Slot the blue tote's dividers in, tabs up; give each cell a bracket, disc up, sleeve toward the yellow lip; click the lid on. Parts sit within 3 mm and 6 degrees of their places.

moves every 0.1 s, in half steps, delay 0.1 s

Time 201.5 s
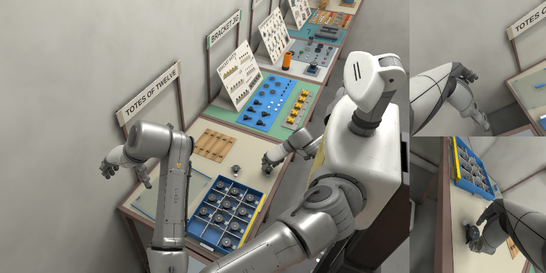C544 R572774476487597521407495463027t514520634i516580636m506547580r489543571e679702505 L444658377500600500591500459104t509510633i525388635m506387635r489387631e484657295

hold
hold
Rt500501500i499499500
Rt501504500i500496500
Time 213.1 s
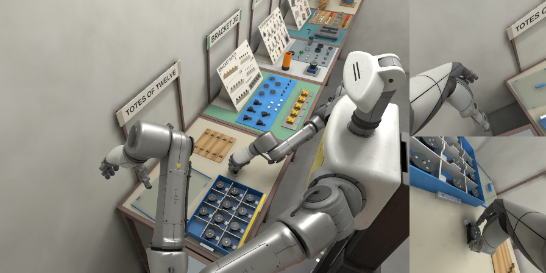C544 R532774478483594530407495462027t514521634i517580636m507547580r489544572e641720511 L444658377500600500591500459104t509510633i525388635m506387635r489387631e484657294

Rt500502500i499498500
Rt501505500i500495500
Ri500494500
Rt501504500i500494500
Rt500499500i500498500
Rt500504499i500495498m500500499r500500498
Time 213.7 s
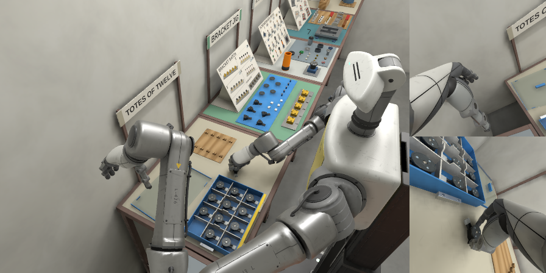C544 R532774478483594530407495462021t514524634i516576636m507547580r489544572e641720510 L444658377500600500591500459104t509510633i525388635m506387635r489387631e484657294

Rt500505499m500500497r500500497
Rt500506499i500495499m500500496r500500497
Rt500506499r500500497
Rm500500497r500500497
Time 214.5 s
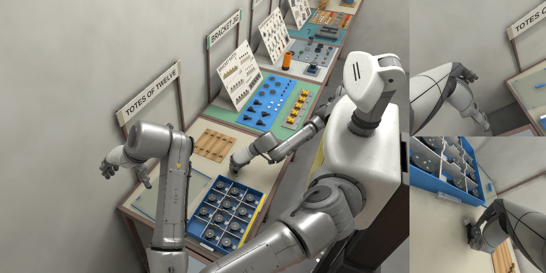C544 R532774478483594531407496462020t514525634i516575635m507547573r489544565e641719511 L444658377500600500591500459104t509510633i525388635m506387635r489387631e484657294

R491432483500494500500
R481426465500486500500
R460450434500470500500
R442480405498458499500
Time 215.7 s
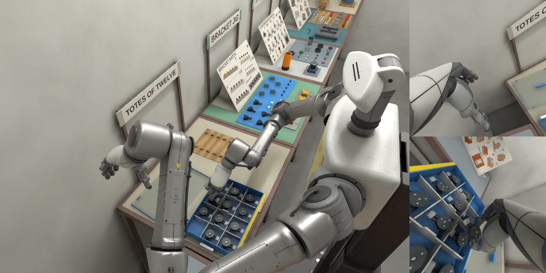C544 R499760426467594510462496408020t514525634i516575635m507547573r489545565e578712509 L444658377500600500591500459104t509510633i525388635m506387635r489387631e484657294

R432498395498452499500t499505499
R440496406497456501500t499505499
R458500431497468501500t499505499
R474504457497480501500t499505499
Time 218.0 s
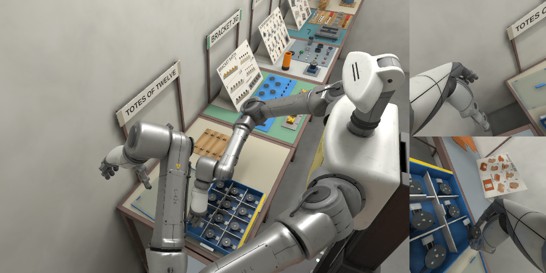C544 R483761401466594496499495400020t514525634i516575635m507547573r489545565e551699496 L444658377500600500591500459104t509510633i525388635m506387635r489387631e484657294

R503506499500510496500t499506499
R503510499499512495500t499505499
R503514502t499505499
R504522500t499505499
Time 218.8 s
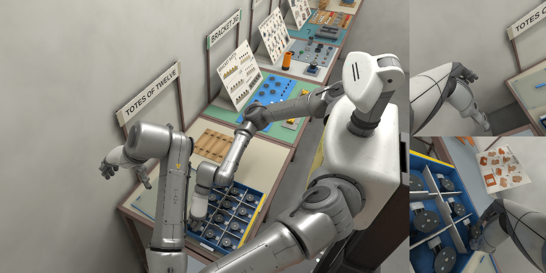C544 R483771401469595498492495400020t514525634i516575635m507547573r489545565e553705492 L444658377500600500591500459104t509510633i525388635m506387635r489387631e484657294

R503516502t499506499
R503510502t499505499
R502504501t499505499
R503502499t499503500i500498500
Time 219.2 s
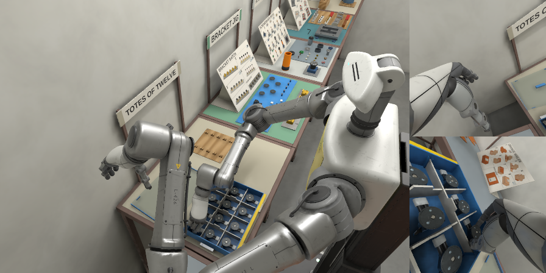C544 R483773401468595498492495400020t514525634i516575635m507547573r489545565e554706492 L444658377500600500591500459104t509510633i525388635m506387635r489387631e484657294

Rt500501500i500500501
Rt500499500i500501500
hold
Rt500499500i500501499
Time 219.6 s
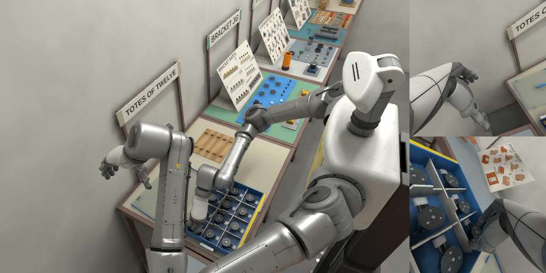C544 R483774401468595498492495400022t514524634i516576636m507547573r489545565e554706492 L444658377500600500591500459104t509510633i525388635m506387635r489387631e484657294

Rt500498500
Ri500501500
Rt499497500i500501500
hold
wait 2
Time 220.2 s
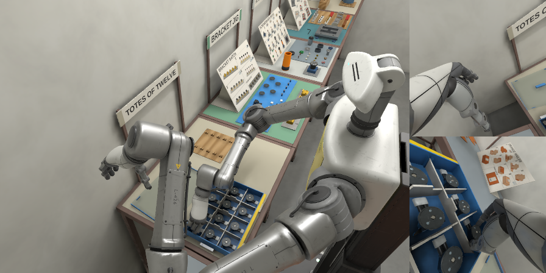C544 R483774401468595498493495400023t514523634i516577635m507547573r489545565e554706492 L444658377500600500591500459104t509510633i525388635m506387635r489387631e484657294

R503482502t499497500
R503464502
R502446501t500499500i500502500m500500502r500500501
R503438499t500501500m500500504r500499504
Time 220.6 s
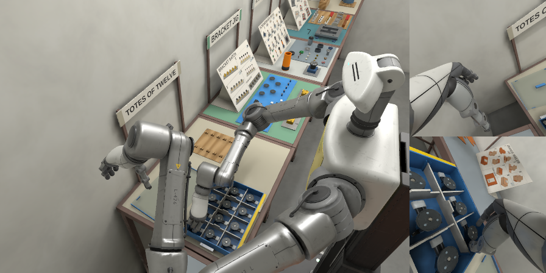C544 R483767401468595498493495400026t514520634i516578635m507547573r489545565e553704493 L444658377500600500591500459104t509510633i525388635m506387635r489387631e484657294

R503448499m500500505r500499505
R503462499m500500504r500499504
R502480501m500500503
Rr500500501
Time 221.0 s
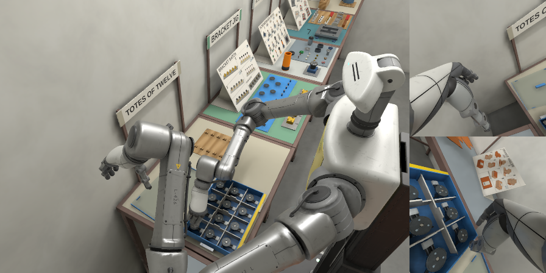C544 R483759401468595498492495400026t514521634i516580635m507547579r489543570e552700495 L444658377500600500591500459104t509510633i525388635m506387635r489387631e484657294

Rr500500501
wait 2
Rt500499501i500502501m500500502
Rt499493502i501510502m499501511
Rt497482502i503517502m498512535
Rt496475499i506526499m497543549
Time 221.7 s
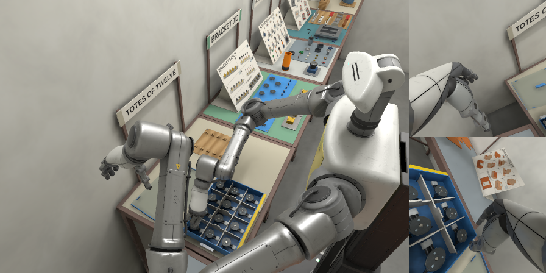C544 R483759401468595498492495400034t513516635i517587637m506547588r489543571e551700496 L444658377500600500591500459104t509510633i525388635m506387635r489387631e484657294

Rt497477497i507521498m500557540
Ri506513497m502550517
Rm503527503
hold
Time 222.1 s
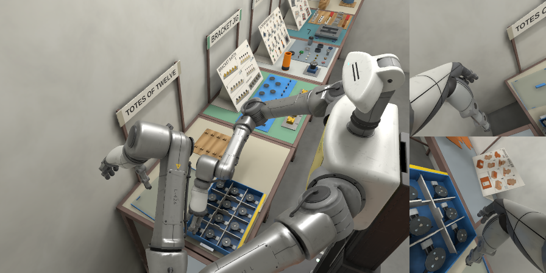C544 R483759401468595498492495400101t509491633i525610636m506607636r489543571e551700495 L444658377500600500591500459104t509510633i525388635m506387635r489387631e484657294

hold
R496498511499514497500t501506501i500501500m500495500
R488498523499530497500t502510501i500498499m500491500
R480498537499550495500t502512501i500494499m500489500
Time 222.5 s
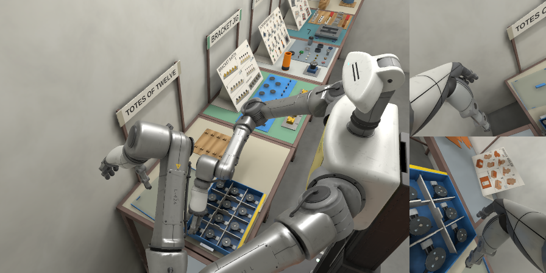C544 R482759402470595500486495401099t509494634i525608636m507609636r489543571e554703495 L444658377500600500591500459104t509510633i525388635m506387635r489387631e484657294

R471498548496564491500t502511500i501492499m500489500
R465500556494574490500t502510500i501492500m500490500
R463500559493580491500t502510500i500491500m500490500
R463500562492580493500t502510500i500490500m500489500
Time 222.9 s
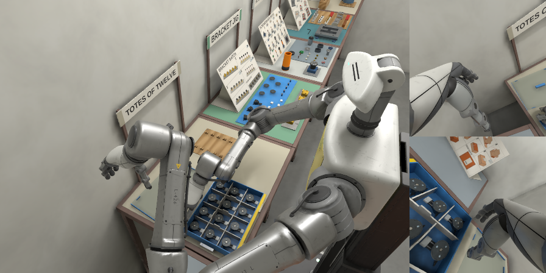C544 R475759413479597509442495418072t512508634i526598636m507595636r489543571e562715491 L444658377500600500591500459104t509510633i525388635m506387635r489387631e484657294

R462498564492580493500t502510500i500489500m500489500
R461500565491582495500t502510500i500489500m500489500
R461500565492582498500t501509500i500489500m500489500
R462500564491582499500t501509500i500490500m500494500e498522445
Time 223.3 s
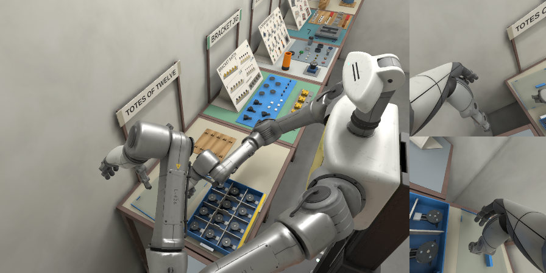C544 R467760426491599510407495464045t514521634i526583636m507581636r489543571e566723481 L444658377500600500591500459104t509510633i525388635m506387635r489387631e484657294

R464498565491582499500t500502500i500494500m500495500
R464498565490582501500t500502500i500495500
R464502565491580504500i500498499m500497499
R467514559492574505500t500505499i500497499m500497499r500501497
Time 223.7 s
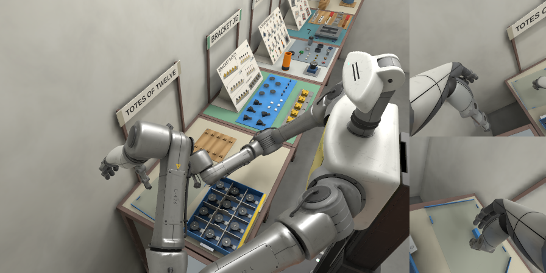C544 R459760439497600506403496522033t514525634i526574636m507574636r489543571e563726469 L444658377500600500591500459104t509510633i525388635m506387635r489387631e484657294

R475526550494564506500t500502500i500499500m499500500r500500501
R486536531498540503500t500502500i500499500m500499500r500500501
R496536514501516503500t500499500i500501500m500501500e493496489
R501522503501504503500t500499500i500501500
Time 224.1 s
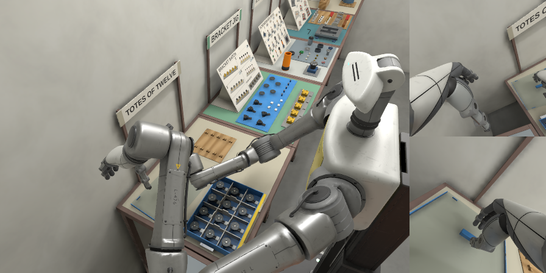C544 R454766448497600502417496556028t515528634i526573635m507573635r489543571e561725462 L444658377500600500591500459104t509510633i525388635m506387635r489387631e484657294

hold
hold
hold
hold
hold
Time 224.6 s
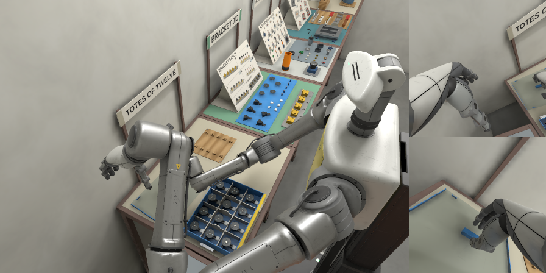C544 R454768448495600503418495557030t515528634i526574635m507574635r489544571e561725463 L444658377500600500591500459104t509510633i525388635m506387635r489387631e484657294

R503498502
hold
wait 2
R503504502
R503512502501500498500
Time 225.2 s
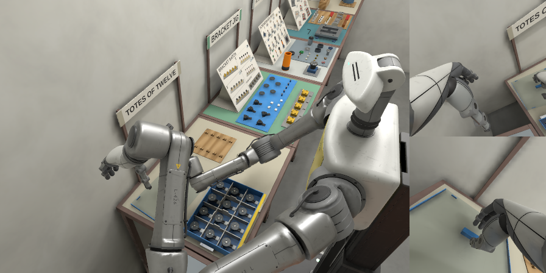C544 R454768448495600503418495557030t515528634i526574635m507574635r489544571e561726463 L444658377500600500591500459104t509510633i525388635m506387635r489387631e484657294

R503518502
R503518502
R503518502
R504516500
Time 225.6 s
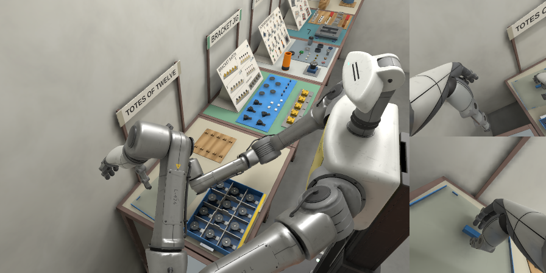C544 R454773448496600503418495557030t515528634i526574635m507574635r489544571e562726462 L444658377500600500591500459104t509510633i525388635m506387635r489387631e484657294

R504510500
hold
R502498501
Rt500501500i500499500m500499500
R502498501t501504500i500496500m500496500
Rm500496500
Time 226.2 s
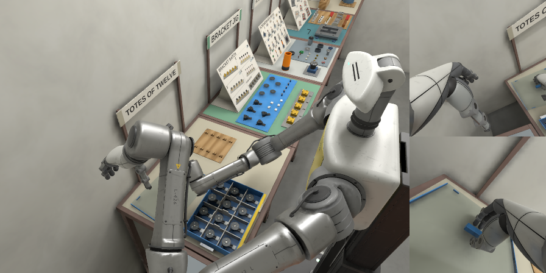C544 R455774448496600503418495557029t515528634i526573635m507573635r489544571e562726461 L444658377500600500591500459104t509510633i525388635m506387635r489387631e484657294

Rt501504500i500496500m500495500
Rt500503500i500496500m500495500
Rt500503500i500496500m500495500
Rt500503500i500496500m500495500
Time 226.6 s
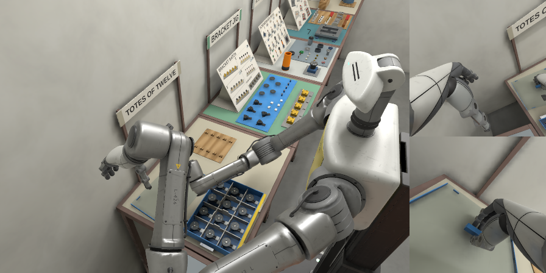C544 R455774448496600503418495557018t516533634i526568635m507567635r489544571e562726461 L444658377500600500591500459104t509510633i525388635m506387635r489387631e484657294

Rt500503500i500496500m500495500
Rt500503500i500496500m500499500
Rt500503500i500495500m500501499
Rt500502500i499499500m500497499
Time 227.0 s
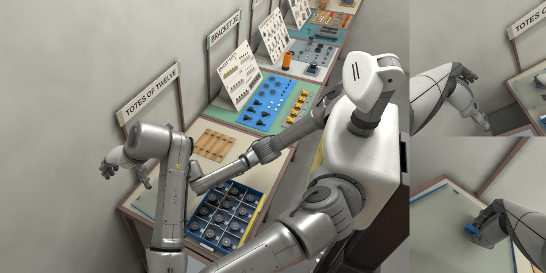C544 R455774448496600503418495557012t516536634i526564636m507564636r489544571e562726461 L444658377500600500591500459104t509510633i525388635m506387635r489387631e484657294

Rt501509497i499496498m500493497r500500498
Rt501516494i498492496m499490496r500500497
Rt502519493i498491496m499490496r500500497
Rt501518494i498491497r500500497
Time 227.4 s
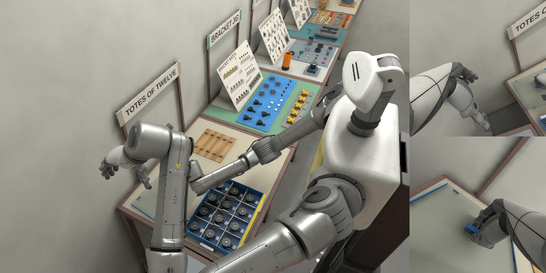C544 R455774448496600503418495557009t516537634i525563635m507562635r489544569e562726462 L444658377500600500591500459104t509510633i525388635m506387635r489387631e484657294

Rt501518494r500500497
Rt501518494r500500497
Rt501518494r500501497
Rt501518494r500501497
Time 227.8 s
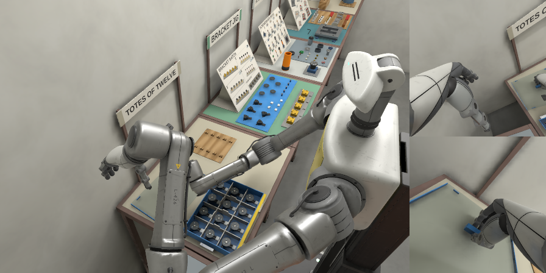C544 R455774448496600503418495557009t516537634i525563635m507562635r489544565e562726462 L444658377500600500591500459104t509510633i525388635m506387635r489387631e484657294

Rt501518494r500501497
Rt501517494r500501497
Rt501517494
R503498502t501517494r500501499
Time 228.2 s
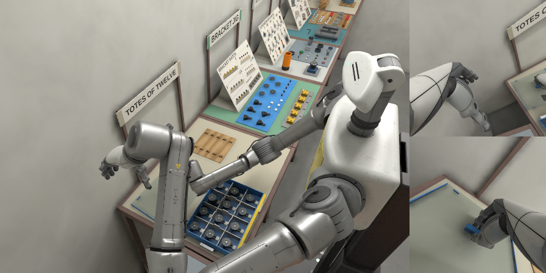C544 R455774448496600503418495557009t516537634i525563635m507562635r489546561e562726462 L444658377500600500591500459104t509510633i525388635m506387635r489387631e484657294

Rt501518494r500501499
Rt501518494
Rt500517494
Rt500517494
R503486502t500517494
R503466502t500518494
R505442499t500518494
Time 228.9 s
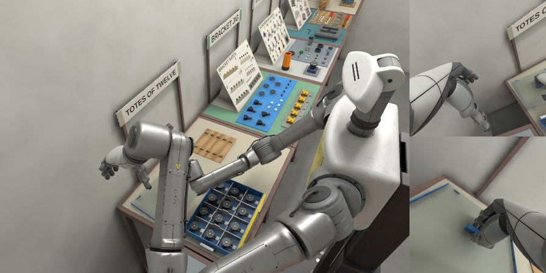C544 R455772449496600503418495557009t516537634i525563635m507562635r489546560e562726462 L444658377500600500591500459104t509510633i525388635m506387635r489387631e484657294

R512420495t500518494
R536426482500498500500t500518494e501496526
R575458461t500518494e527514532
R603488447500496500500t500518494e552532515
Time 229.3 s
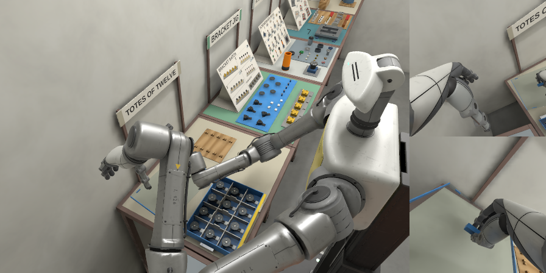C544 R465759443495600503417494556009t516537634i525563635m507562635r489546560e565727467 L444658377500600500591500459104t509510633i525388635m506387635r489387631e484657294

R614496442499494497500t500518493e566542495
R615498440499494497500t500518493e566540486
R614498437499496497500t500518493i499492497e564536482
R616498438499496497500t499517494e564532482
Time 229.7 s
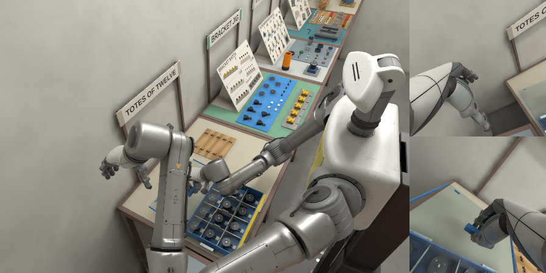C544 R485759432495600503415494553009t516537634i525563635m507562635r489546560e579736465 L444658377500600500591500459104t509510633i525388635m506387635r489387631e484657294

R615498440499496497500t499517494e563530479
R610500444499496497500t499517494m499490495e562528478
R602500446499496497500t499517494e556522480
R581502457499496497500t499517494
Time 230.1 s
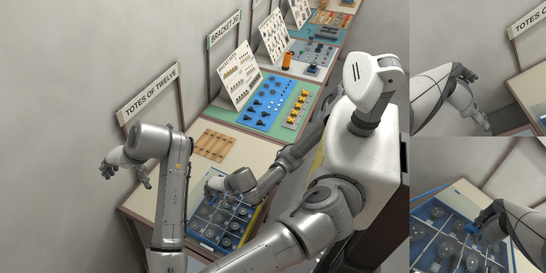C544 R508759420495600502414495550009t516537634i525563635m506562635r489546560e593742461 L444658377500600500591500459104t509510633i525388635m506387635r489387631e484657295

R554508472t499518494
R530510485t499518494m500491496
Rt499518494
Rt499518494
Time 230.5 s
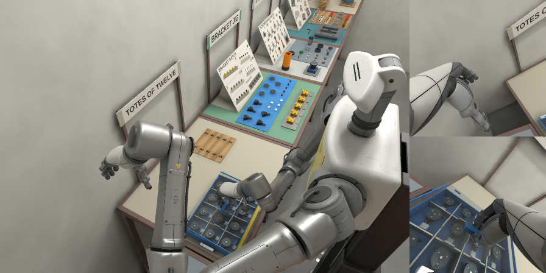C544 R515761416496600502413496550009t516537634i525563635m507562635r489546560e598743459 L444658377500600500591500459104t509510633i525388635m506387635r489387631e484657295

Rt499518493
R504496500t499518493
Rt499518493
Rt498517494
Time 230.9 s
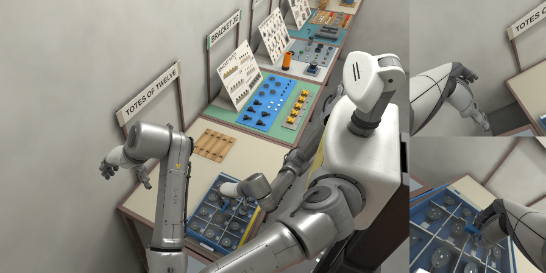C544 R515761416497600502413496550009t516537634i525563635m507562635r489546560e598743459 L444658377500600500591500459104t509510633i525388635m506387635r489387631e484657295

Rt498517494
Rt498517494
Rt498517494
Rt498517494
R502498501502498501500t498517494
R502502501503494502500t498517494m499490495
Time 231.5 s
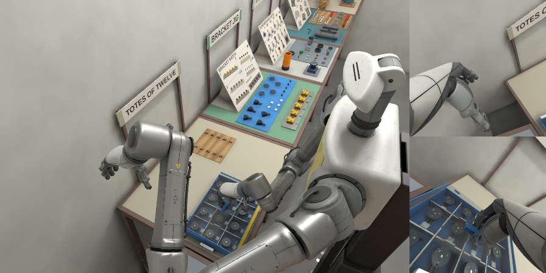C544 R515761416497600503413496549009t516537634i525563635m507562635r489546560e598743460 L444658377500600500591500459104t509510633i525388635m506387635r489387631e484657295

R502504501503492502500t498517494
R503504499t498517494
R504504500t498517494
R504506500t498517494
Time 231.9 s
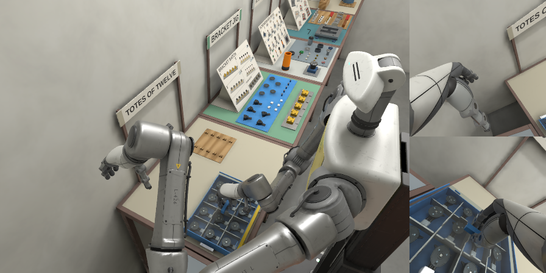C544 R515762416496600504411494546009t516537634i525563635m506562635r489546560e599743461 L444658377500600500591500459104t509510633i525388635m506387635r489387631e484657295

R502506501t498517494
R502506501t498517494
R502506501t497517494
R503504502t497517494
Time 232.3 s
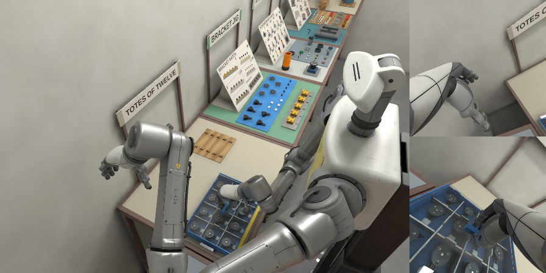C544 R515764416496600504411494546009t516537634i525562635m506562635r489546560e599743461 L444658377500600500591500459104t509510633i525388635m506387635r489387631e484657294

R503502502t497517494
R502500501t497517494
R502500501t497517494
Rt497517494
Rt497517494
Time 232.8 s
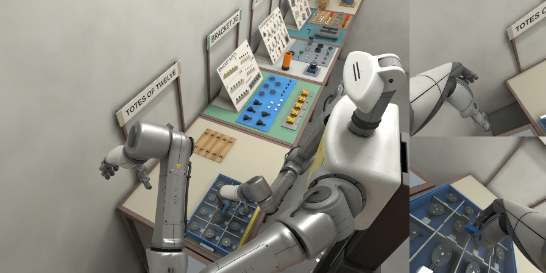C544 R515765416496600504411494546009t516537634i525562635m506562635r489546560e600743461 L444658377500600500591500459104t509510633i525388635m506387635r489387631e484657294

Rt497517494
Rt497517494i499493498
Rt497517494
Rt496517494
R502500501t496517494
R502504501t496517494
R503506499t496517494
R503510499t496518494m500491496
R502512501t496517494
Rt496517494
Rt496517494
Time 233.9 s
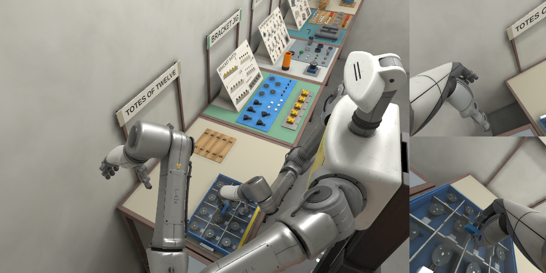C544 R515765416495600504411494546009t516537634i525562635m507562635r489546560e600743461 L444658377500600500591500459104t509510633i525388635m506387635r489387631e484657295

Rt496517494
R502506501t496517494
R503500499t496517494
R503494499t496517494
R503492499t496517494e491498504
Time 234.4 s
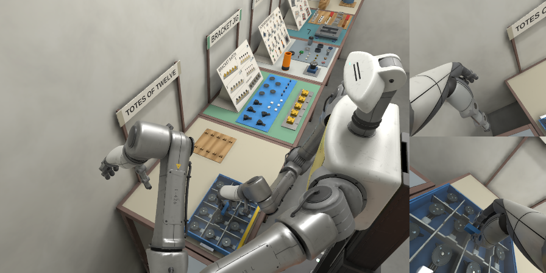C544 R515765416496600504411494546009t516537634i525562635m507562635r489546560e600743461 L444658377500600500591500459104t509510633i525388635m506387635r489387631e484657295

R503492499t496517494
Rt496517494
Rt495517494
Rt495517494
Rt495517494
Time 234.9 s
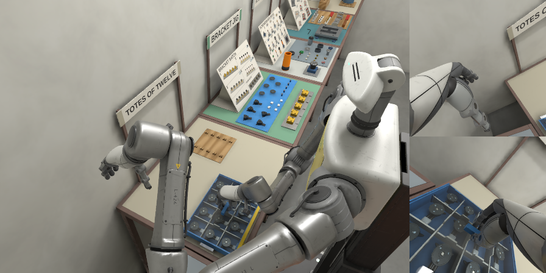C544 R515765416495600504411494546010t516536634i525563636m507562636r489546560e599743462 L444658377500600500591500459104t509510633i525388635m506387635r489387631e484657294

Rt495517494
Rt495517494
R503496502t497509498i499496499m500495498
R503498502t500501500i500501500m500499500
R503500502t500499500m500501500
Ri500501500
Ri500501500m500501500
R502500501t500499500i500501500m500501500
Rt499495500i500505500m500505500r500500501
Rt498490500i500509500m500510500r500498505
R502490501t498489500r500497507
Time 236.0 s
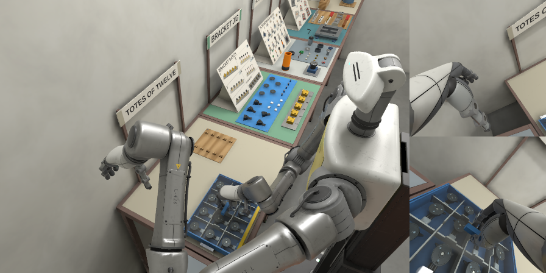C544 R515765416496600504411494546018t516532634i526567636m507567636r489546561e599743462 L444658377500600500591500459104t509510633i525388635m506387635r489387631e484657295

R504474500t499491500r500498507
R503454502t500498500r500499506
R504436505t500503500
R509422512t501504501e470492496
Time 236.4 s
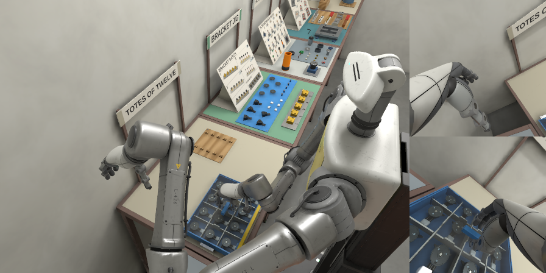C544 R515758417495600504411494546034t514523634i526574636m507574636r489543570e597743460 L444658377500600500591500459104t509510633i525388635m506387635r489387631e484657295

R516414524t501503500r500500501e468490502
R520414533e472492500
R520418533e497506454
R517434526e519512418
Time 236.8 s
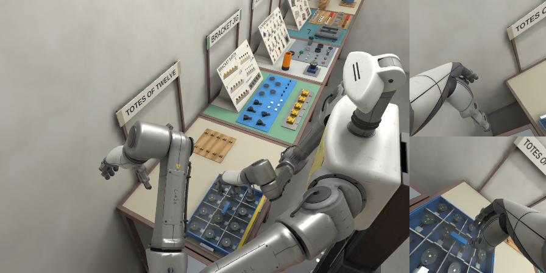C544 R518741422495600504411494546030t515527634i526574636m507574636r489543571e593742458 L444658377500600500591500459104t509510633i525388635m506387635r489387631e484657295

R515454518e520510419
R510474511e509504450
R505490508e502500478
hold
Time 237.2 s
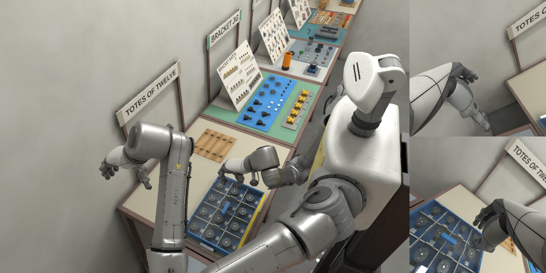C544 R520733425496600504411494546030t515527634i526574636m507574636r489543571e597744446 L444658377500600500591500459104t509510633i525388635m506387635r489387631e484657295

hold
hold
hold
hold
